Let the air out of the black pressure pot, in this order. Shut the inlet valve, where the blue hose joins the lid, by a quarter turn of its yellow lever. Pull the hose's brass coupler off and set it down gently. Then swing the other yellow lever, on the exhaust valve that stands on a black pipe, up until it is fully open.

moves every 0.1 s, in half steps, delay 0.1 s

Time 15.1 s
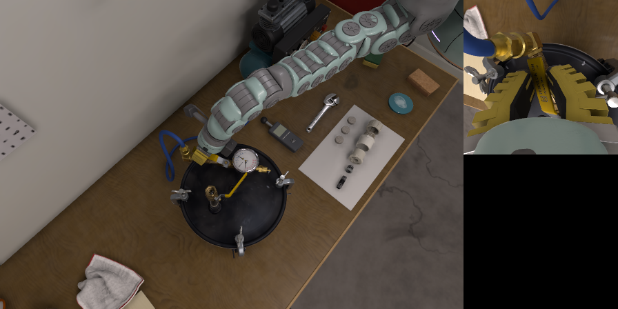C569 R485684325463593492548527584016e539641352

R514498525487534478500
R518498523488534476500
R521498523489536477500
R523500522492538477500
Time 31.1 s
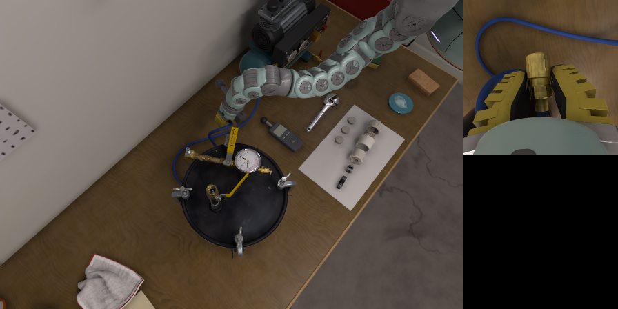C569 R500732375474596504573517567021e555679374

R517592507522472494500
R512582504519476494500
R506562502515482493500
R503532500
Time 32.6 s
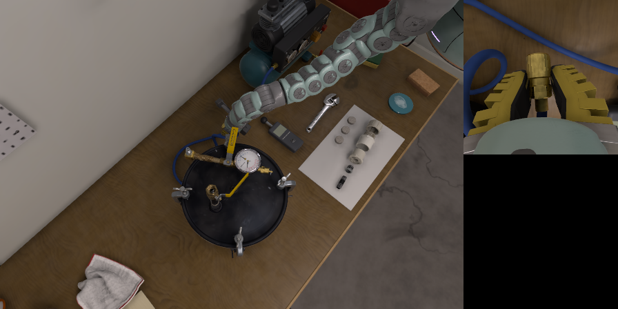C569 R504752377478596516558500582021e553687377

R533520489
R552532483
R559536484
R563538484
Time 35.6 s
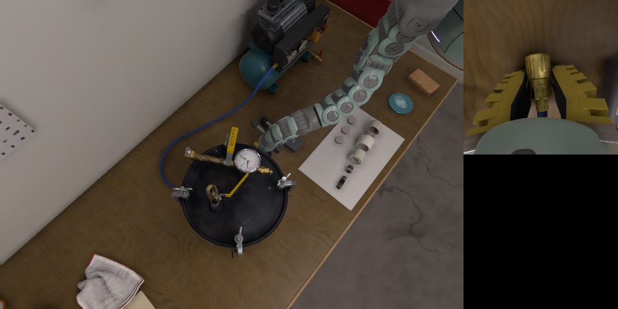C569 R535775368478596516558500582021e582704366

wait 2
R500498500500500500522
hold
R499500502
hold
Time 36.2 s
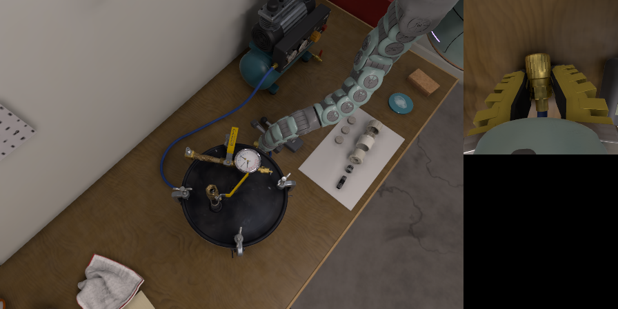C569 R535774368478596516558500582021e582704366

hold
hold
R501500498
hold
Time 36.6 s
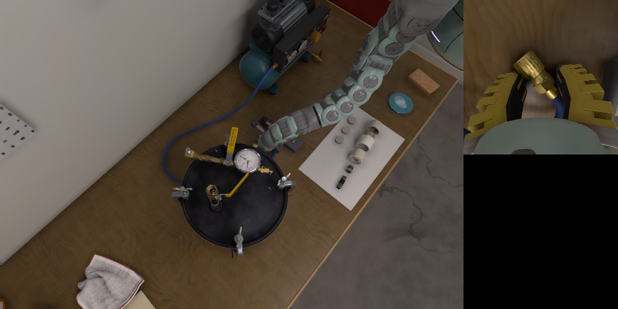C569 R535774368478596516558500582038e582704366

hold
R490494507
R474488518
R461476526
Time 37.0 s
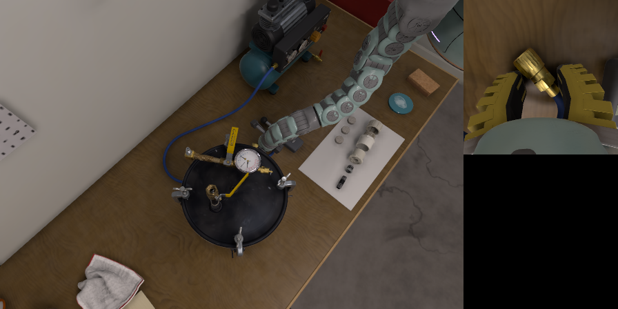C569 R535774368478596516558500582038e582704367

R461466526
R466458522
R473454520
R483466513
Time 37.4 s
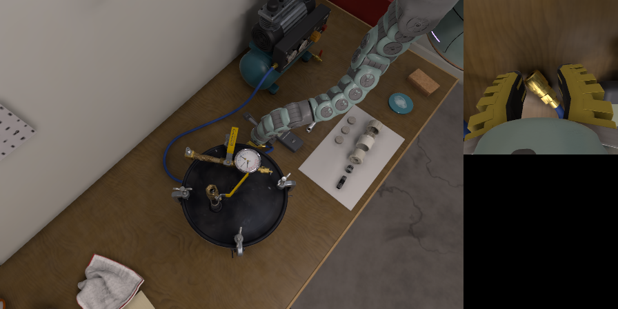C569 R527768373477596516558500582038e577701369

R491482506
hold
hold
hold
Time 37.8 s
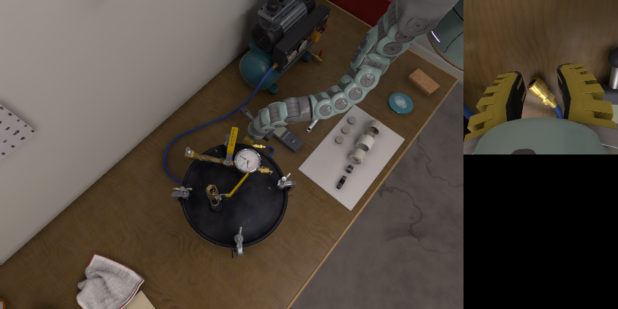C569 R525763375478596516558500582038e576699369

R501472481497506508500
R502440464495514516500
R507414453491520526500
R509404460490524530500
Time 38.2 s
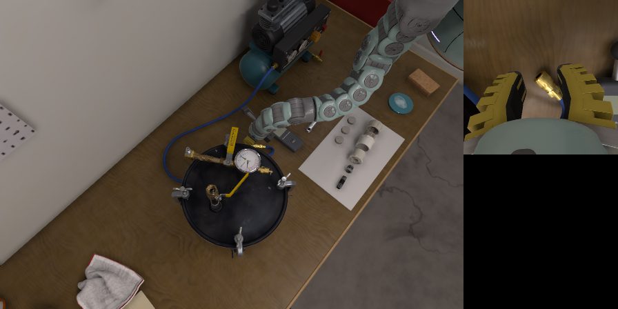C569 R525757371473595515561505579038e579697365

R514400463488524531500e563452447
R516402467489524529500e562458459
R517402470488522531500e559472474
R514400468486522532500e558474478
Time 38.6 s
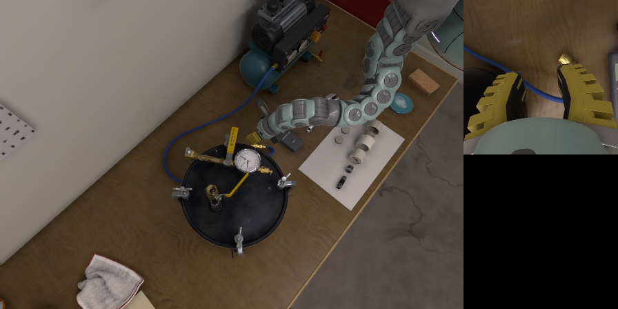C569 R528738364457589513570524568038e592689355

R515404466483522530500e552478483
R513404465482522529503e545480486
R511402461482522529500
R509402457482522531500
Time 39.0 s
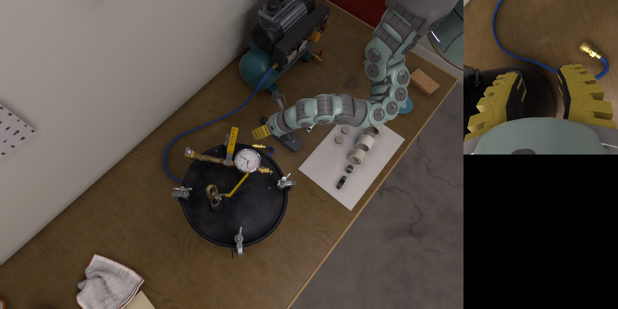C569 R531718357441580510571546553038e602684351

R510404455480522530500
R508406451480522527500
R506406445480522527500
R503406438480522527500
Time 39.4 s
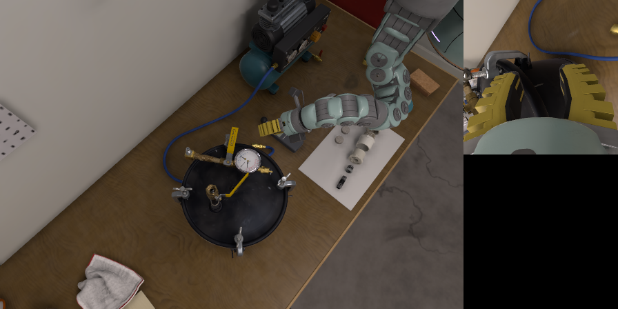C569 R533698348427568510567566535042e609679346

R500410428478522526500
R495416422477522525500
R491426417478522523500
R487432409479520519500
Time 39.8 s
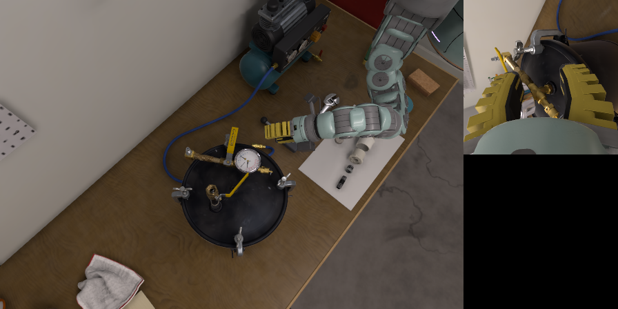C569 R533680334418556513557581515042e608675338

R482444405480520517500
R476452403481518516500
R474464404481516516500
R468470408479514515500
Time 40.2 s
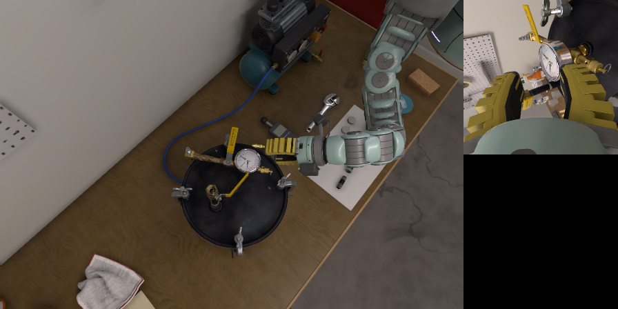C569 R530668315413547518547588495042e601669327

R465482422477514518500
R461492444476512520500
R472502470482508514500
R487504488
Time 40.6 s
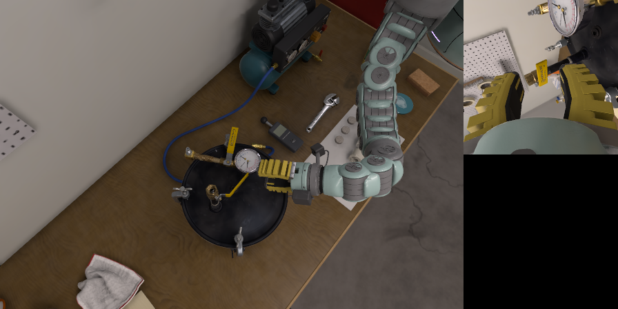C569 R523664300410539521534591477042e591662319

R498502496496498502500
hold
hold
hold
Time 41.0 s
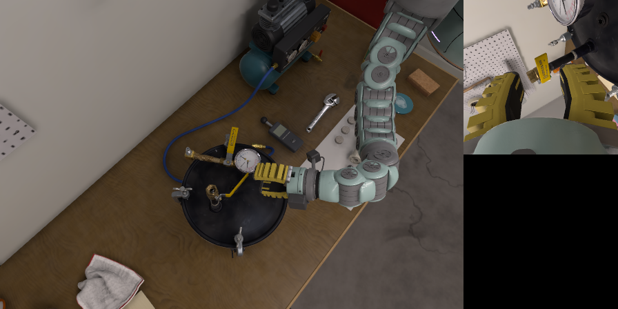C569 R522664298409537521531591473042e590662319

R483506500
R467512501
R450516503
R448518504
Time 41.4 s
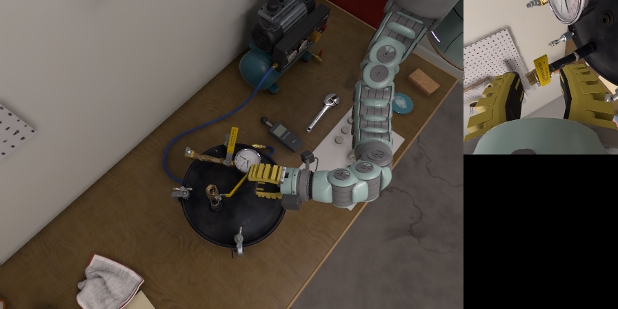C569 R517666298409537521531591473042e587662319

R445518507
R450518508500500500491
R461518509
R470512508
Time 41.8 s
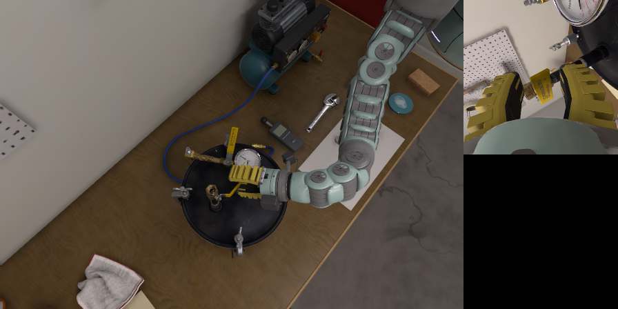C569 R507670299410537521531591473042e579661320

R486508502
R494502501
hold
R500500500500500500465
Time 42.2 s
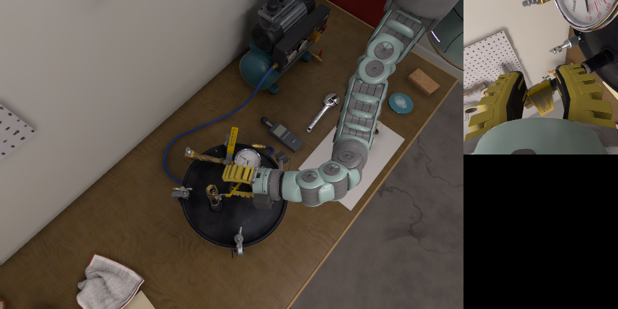C569 R504671300410537521531591473035e576661321

hold
hold
hold
hold
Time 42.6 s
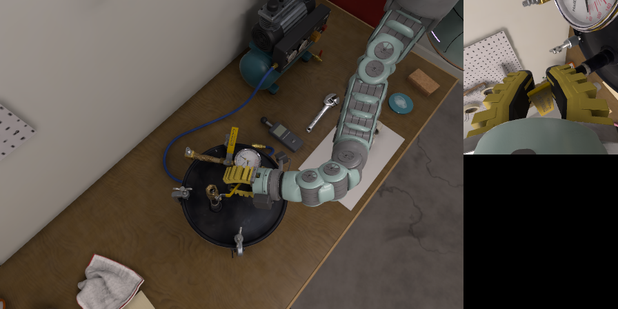C569 R504671300410537521531591473011e576661321

hold
hold
hold
hold
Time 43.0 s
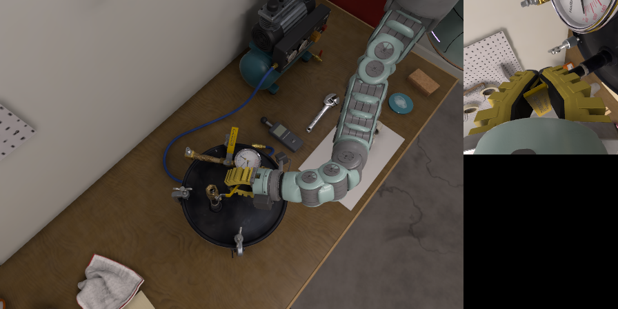C569 R504672300410537521531591474000e576661321

R498488499513492499500
R498482499524486498500
R497476498532482496500
R497472498534482495500
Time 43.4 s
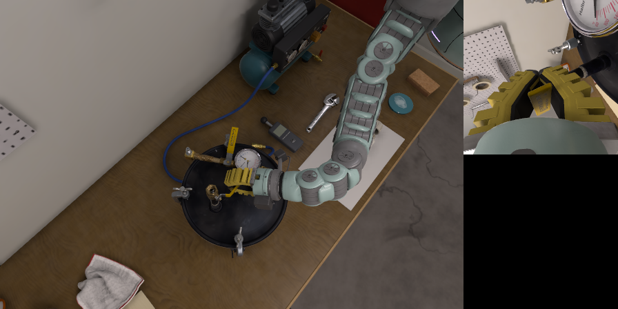C569 R504671300409536520534593486000e576661322

R497468498535480496500e506502499
R498470496534480498500e504502498
R499470494534480498500
R495470496535482496500
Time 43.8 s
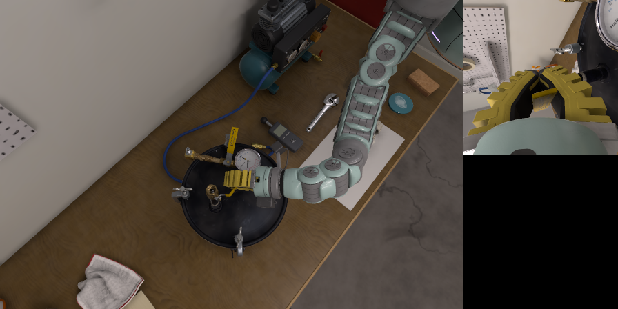C569 R504668300408535517537592514000e576662322

R495472494537482497500
R496474492537482497500
R496476492535480496500
R496476492535480496500
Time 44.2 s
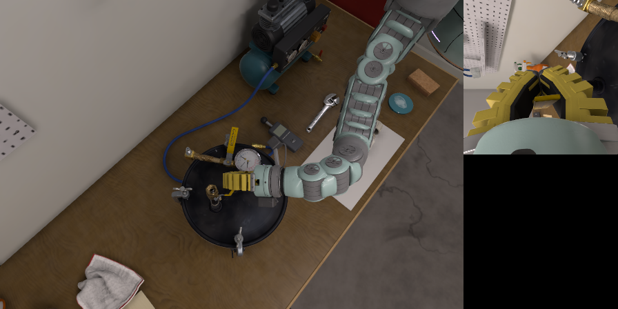C569 R503665299407533514536584541000e576661322

R496478492537482497500
R497480490537482497500
R497482490537482497500
R497482490537482497500
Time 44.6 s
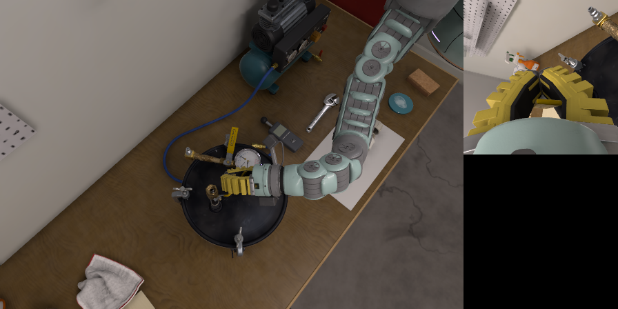C569 R502662298405531511530570565000e575660323

R495484489538482496500
R495484489538484496500
R495486489538482496500
R497486490541482495500
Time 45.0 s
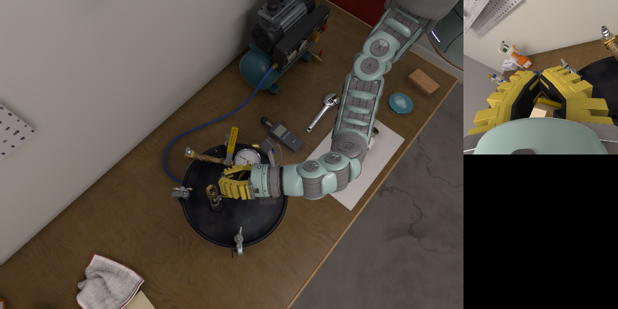C569 R501659296404528508522551583000e574658323

R497488490541482495500
R495488489541482495500
R495486489541482495500
R494486488541480495500
